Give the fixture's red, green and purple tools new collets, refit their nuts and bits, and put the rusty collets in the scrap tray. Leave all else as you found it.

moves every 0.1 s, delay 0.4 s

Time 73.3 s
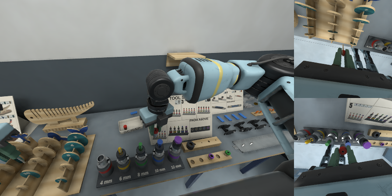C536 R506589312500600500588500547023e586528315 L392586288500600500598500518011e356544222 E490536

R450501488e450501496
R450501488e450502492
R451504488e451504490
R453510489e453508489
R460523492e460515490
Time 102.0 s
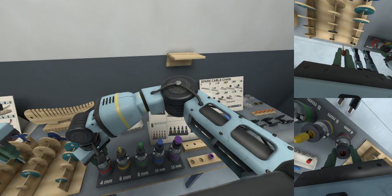C536 R450619298499600500441499420039e525543312 L392587288500600500598500518011e357544222 E490535

R500499500500554500500e497491496
R500499500500554500500
R500499500500555500500
R499499500500555501500e497490497
R499499500501547500500
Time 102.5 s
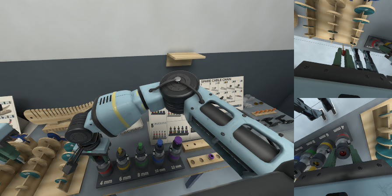C536 R450619298500600500401500511039e523538310 L392586288500600500598500518011e356544221 E490536

R499499500501527500500
hold
hold
R500499501500500500514
hold
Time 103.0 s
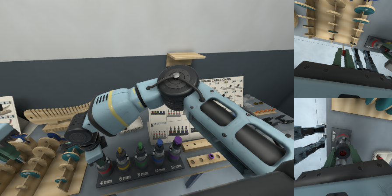C536 R450619298500600500450500587039e522534308 L392586288500600500598500518011e356544221 E490536

hold
hold
R500500500500499500500
R500500500500483500500
R500501500500461500500
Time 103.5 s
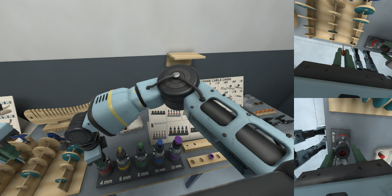C536 R450619298500600500453500588053e522534308 L392586288500600500598500518011e356544221 E490536

R501501500500449500500e503507503
R501500499500446500500
R500499499501445500500
R500501500500446499500e501507502
R500501501500446499500
R500500500500446499500
